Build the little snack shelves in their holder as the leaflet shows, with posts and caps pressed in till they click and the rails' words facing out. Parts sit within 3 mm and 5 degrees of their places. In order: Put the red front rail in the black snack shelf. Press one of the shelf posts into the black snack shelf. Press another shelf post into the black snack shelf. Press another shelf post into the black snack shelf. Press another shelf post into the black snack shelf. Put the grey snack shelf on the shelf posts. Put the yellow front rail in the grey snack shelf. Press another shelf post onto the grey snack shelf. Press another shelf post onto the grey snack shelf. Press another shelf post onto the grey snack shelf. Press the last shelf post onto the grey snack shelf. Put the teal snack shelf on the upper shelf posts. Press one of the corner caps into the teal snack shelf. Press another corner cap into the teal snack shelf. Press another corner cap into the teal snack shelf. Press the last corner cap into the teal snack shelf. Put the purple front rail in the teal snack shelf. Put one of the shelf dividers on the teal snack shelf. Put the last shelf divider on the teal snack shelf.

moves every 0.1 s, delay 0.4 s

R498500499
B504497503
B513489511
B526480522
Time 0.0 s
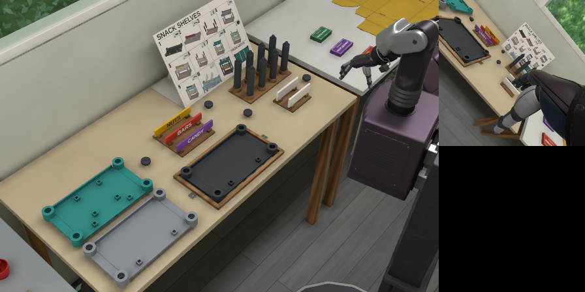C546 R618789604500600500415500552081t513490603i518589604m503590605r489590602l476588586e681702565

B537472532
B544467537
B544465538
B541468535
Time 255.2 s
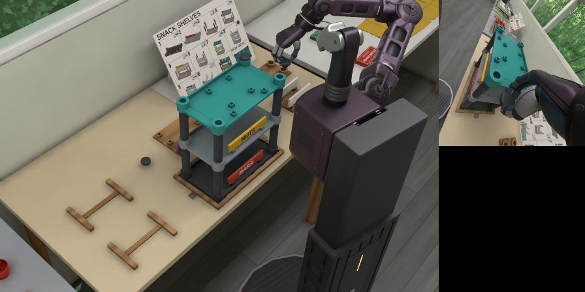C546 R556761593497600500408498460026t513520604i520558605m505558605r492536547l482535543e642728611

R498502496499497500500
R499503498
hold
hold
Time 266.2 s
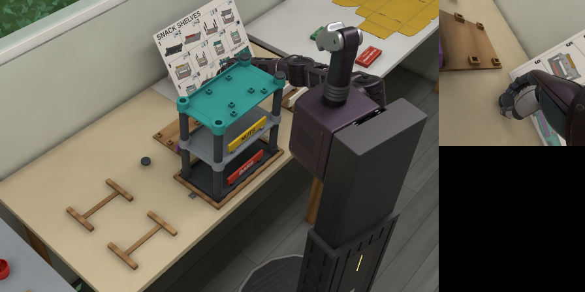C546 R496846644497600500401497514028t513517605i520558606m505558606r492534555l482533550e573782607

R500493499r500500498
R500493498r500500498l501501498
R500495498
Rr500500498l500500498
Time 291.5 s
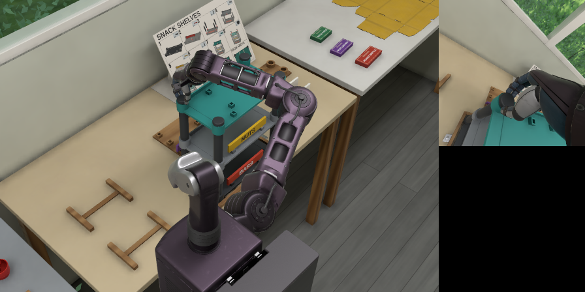C546 R479764555498600501447498585028t512518604i521558606m506558606r491536547l481536542e554734509

Rr500500503l501499504
R500497499m500499500r500500502
R500494499r500500502l501499503
R499492499r500500502
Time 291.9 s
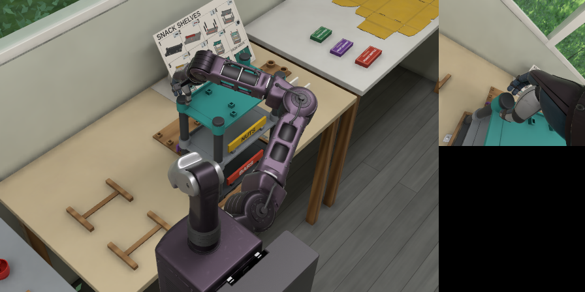C546 R479764554498600501447498585042t512512604i520566605m506566605r492534550l482533545e554734509

R499492499
Rr500500502l500500501
hold
hold
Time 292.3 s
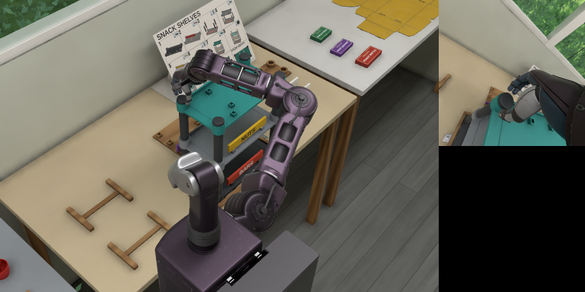C546 R479762555498600501447498585041t513512604i520566606m506566605r492534553l482533549e554734509

hold
Rt500498501i500503501m500502501r500499501
Rt500491501i499511501m499507501r500498510l500499503
Rt500483500i498515500m499516501r498510535l501500521
Rt500481499i498518498m498520500r496533545l498520538
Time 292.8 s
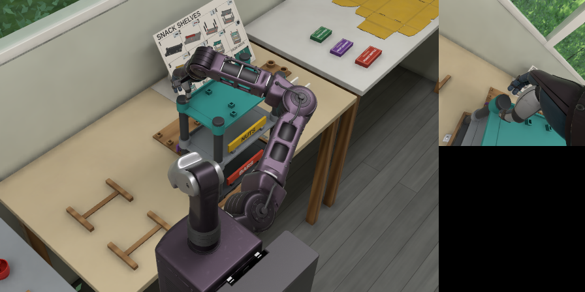C546 R479761555498600501447498585041t513512604i520566606m506566605r492534555l482533550e553733509

Rt500485498i499513498m498516499r497555534l492549534
Rm499509499r499542514l493553515
Rr501526500l497533498
Rr501511498l500514494
R499499498t500505501i500495500m500495499r501497499l501494503
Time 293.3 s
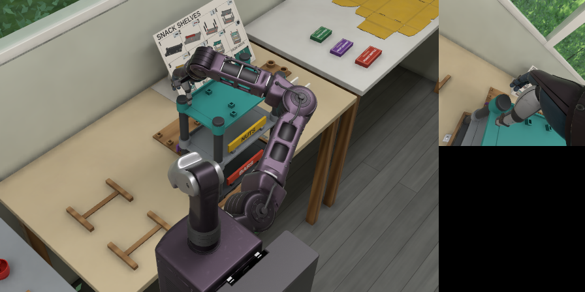C546 R479761555498600501447498585078t513494605i518585605m504584606r489551597l481540582e553733509

R495496498500498500500t500512501i500488500m500488499r500489500l500489503
R488495499500495500500t500515501m500488500r500488500l500490503
R477499499500491500500t500513500m500487500r500489500l500489501
R469505499500489500500t500512500i500491499m500488500r500489500l500487500
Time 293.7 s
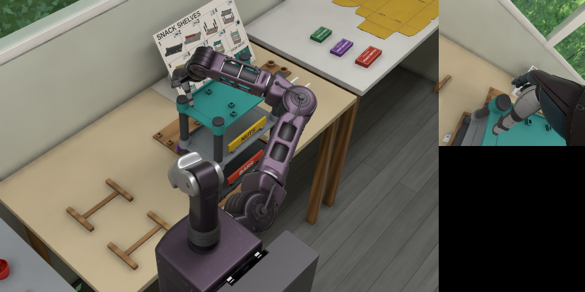C546 R479761555498600501447498585081t513489603i518587605m503589606r489588602l477584588e553733509

R471508499501491500500t500512500i500487500m500488500r500488500l500487500
R478507499501495500500t500512500i500487500m500488500r500488500l500495500
R488504499t500511500i500489500m500489500r500490500l500497500
R496501498500499500500t500502500i500498500m500499500r500495500l500501500
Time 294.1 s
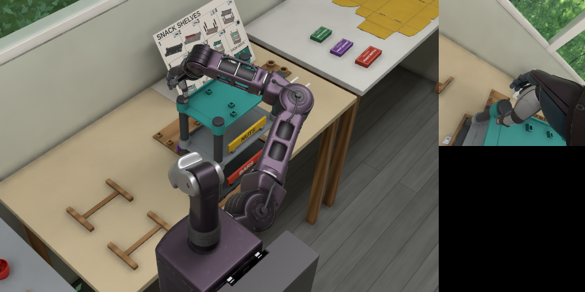C546 R473760554498600501441498580056t513505604i518575605m504574605r489573602l477569592e548731511

Rt501512497i499493499m500497499r500497500l500498500
Rt500502499i500499500m500499500
Rt501512497i500493499m500495499
Rt499498502i500500501m500497501
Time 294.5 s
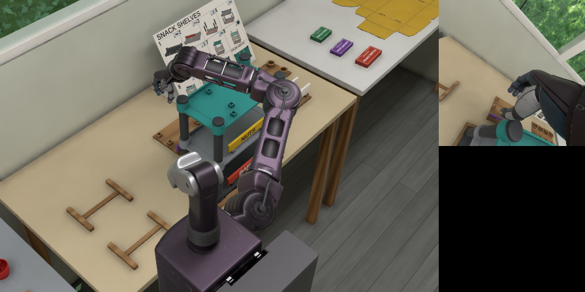C546 R465763555498600501435498576028t513519605i518559605m504560605r489559602l476560592e544730512

R499497499t500506499i500496499m500499500e501496499
R499490499t500500501i500499500m500499500e501489499
R500482499t500496500i500502500m499500500e501482499
R500477498t500494501i500503501m500500501e501479500
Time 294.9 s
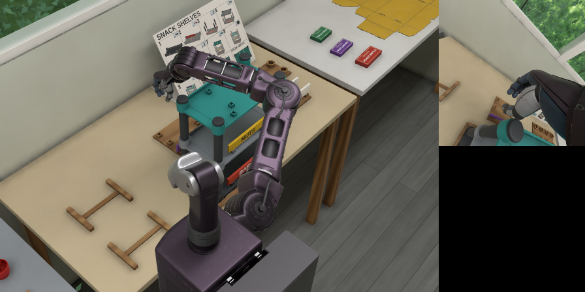C546 R466763555498600501435498576017t513527603i518555605m504557604r489557602l476559592e544730512

R500479498e501480500
R500487498e501487500
hold
hold
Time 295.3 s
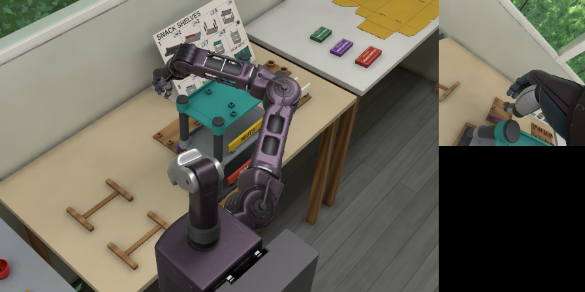C546 R466758555498600501435498576018t513525604i518555605m503557605r489557602l476558592e544724512

hold
R499499499 B500499501
B499495503
B497490507
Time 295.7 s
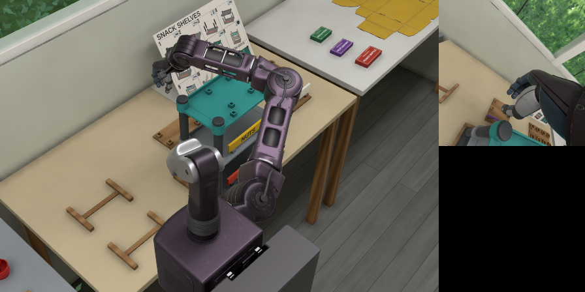C546 R466754554498600501435498576022t513522604i518557605m504557606r489557602l476558592e544721512

B496485511
B495480515
B494475518
B493471521
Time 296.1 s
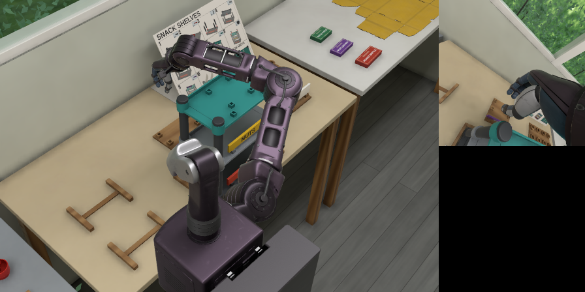C546 R465754555498600501435498576022t513522604i518557605m504557606r489557602l476558592e544721513

B492467524
B491462528
B490457531
B490454533
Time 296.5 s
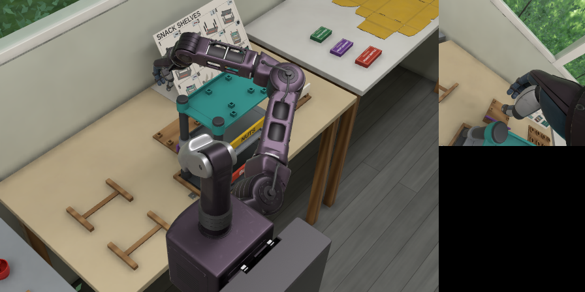C546 R467754558498600501431498573022t513522604i518557605m504557606r489557602l476558592e547721520

B489450536
B488447539
B487444541
B487441543
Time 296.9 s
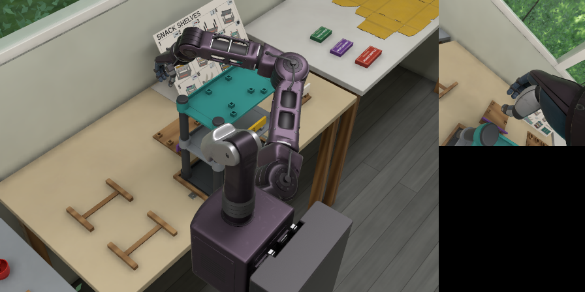C546 R468754563498600501426498567022t513522604i518557605m504557606r489557602l476558592e552721533

B487438545
B487437546
B486436546
B486434548
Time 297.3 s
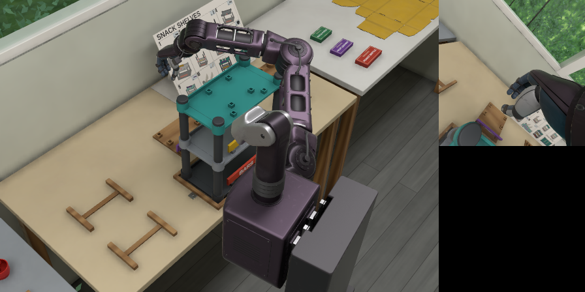C546 R469754570498600501419498558022t513522604i518557605m504557606r489557602l476558592e555721550

B486433548
B486434548
B486434548
B486433549
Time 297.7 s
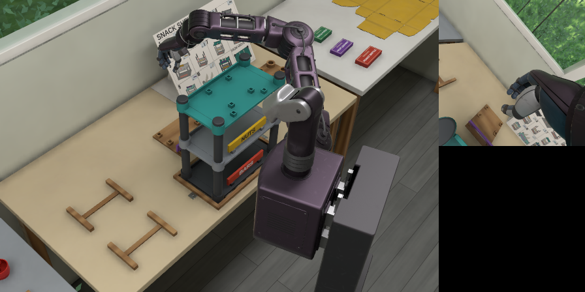C546 R469754579498600500412498547022t513522604i518557605m504557606r489557602l476558592e557721571

B486434548
B486435547
B486437545
B487439544
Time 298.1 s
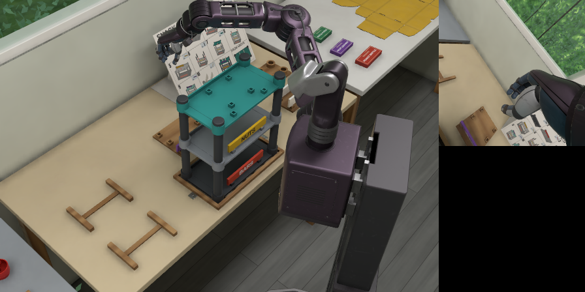C546 R467754588498600500406498534022t513522604i518557605m504557606r489557602l476558592e556721592

B487442542
B488444541
B488448538
B489451536
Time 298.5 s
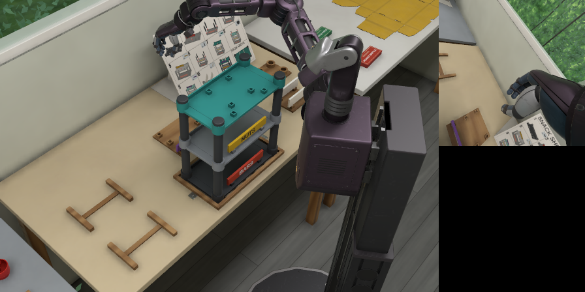C546 R465754597498600500402498521022t513522604i518557605m504557606r489557602l476558592e552721612

B489454534
B491458530
B491462528
B492466524
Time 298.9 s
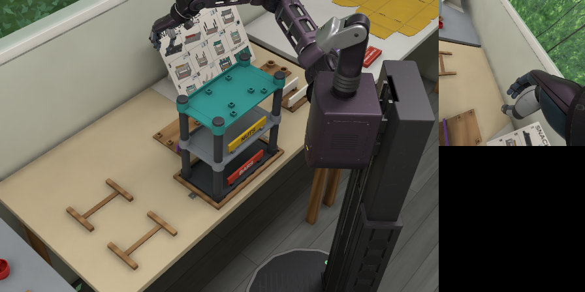C546 R462754604498600500400498510022t513522604i518557605m504557606r489557602l476558592e547721629

B493471521
B494475518
B495481515
B496486511
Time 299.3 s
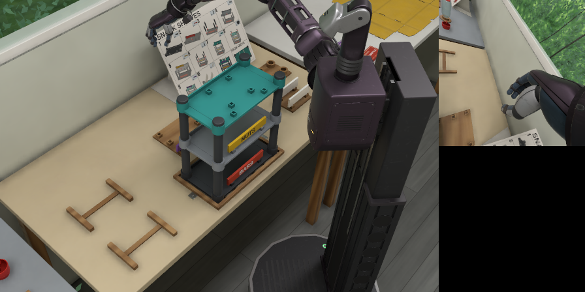C546 R459754609498600499400498501022t513522604i518557605m504557606r489557602l476558592e542721640

B498491507
hold
hold
hold
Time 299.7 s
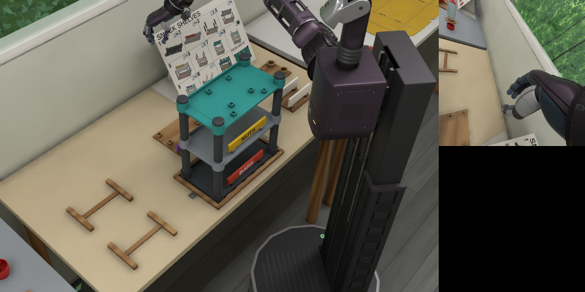C546 R457754611498600499400498496022t513522604i518557605m504557606r489557602l476558592e539721646

hold
hold
hold
R500500498
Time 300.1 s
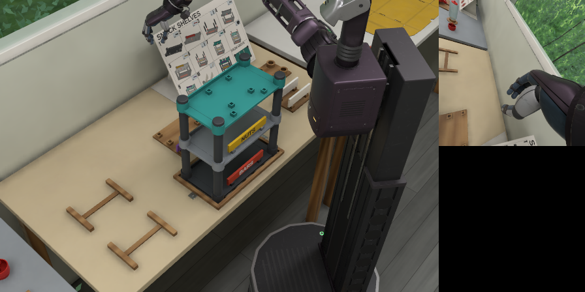C546 R457754611498600499400498495022t513522604i518557605m504557606r489557602l476558592e539721647

R496502496501499502500
R490506494501498505500
R483511492501496508500
R478516488501493511500
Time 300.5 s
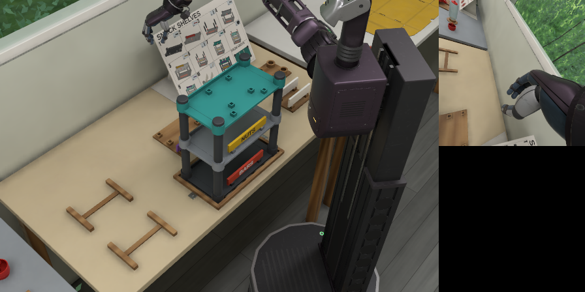C546 R457754612498600499400498495022t513522604i518557605m504557606r489557602l476558592e539721647

R475520484502491513500
R474525478502488516500e489510495
R475528472502484517500e488511494
R477530468503479519500e487513493
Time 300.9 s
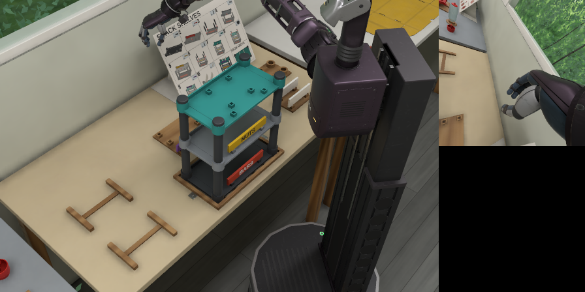C546 R452757609491600500401491492022t513522604i518557605m504557606r489557602l476558592e536723646

R481530467505474521500e486518493
R485530467508469524500e488519494
R492529470513464526500e489519494
R501531472518460525500
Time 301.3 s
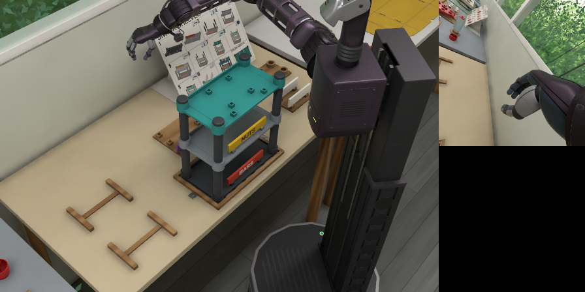C546 R441767601471596499408472474022t513522604i518557605m504557606r489557602l476558592e531727643

R514538474521456522500e491517494
R527548476522453517500e491519494
R540557482523452511500e493518495
R551564490523451505500e494519495
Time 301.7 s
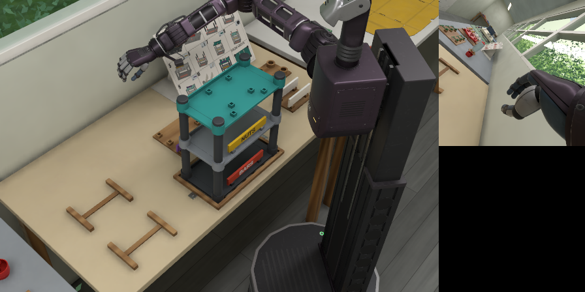C546 R434778589444582493440453435022t513522604i518557605m504557606r489557602l476558592e526734640

R557566500522453500500e493518494
R561565511522455495500e494516495
R559557521521460492500
R555549527519465489500
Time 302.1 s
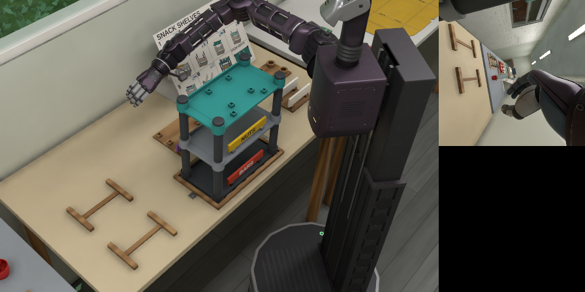C546 R445797580436574477502472404022t513522604i518557605m504557606r489557602l476558592e523741638

R548540529517470489500
R540530527514476489500e498514497
R530521522511482491500e501513500
R520513516508489494500e502508501
